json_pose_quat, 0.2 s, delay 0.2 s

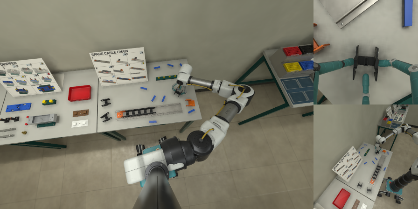R 499 -364 24, 0 0 -100, 96 28 0, 44, tips 0 -34 199, 27 21 199, -14 8 196. Base. Camera 33 -26 1095, 35 -10 -93, -28 -96 0
{"arm": {"position": [0.499, -0.364, 0.024], "rotation": [0.000, -0.601, -0.799, 0.000], "gripper": 0.044, "thumb": [0.000, -0.034, 0.199], "index": [0.027, 0.021, 0.199], "middle": [-0.014, 0.008, 0.196]}, "base": [0.000, 0.000, 0.000]}

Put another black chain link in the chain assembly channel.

{"arm": {"position": [0.498, -0.364, 0.030], "gripper": 0.029, "thumb": [0.000, -0.023, 0.197], "index": [0.017, 0.004, 0.195]}}
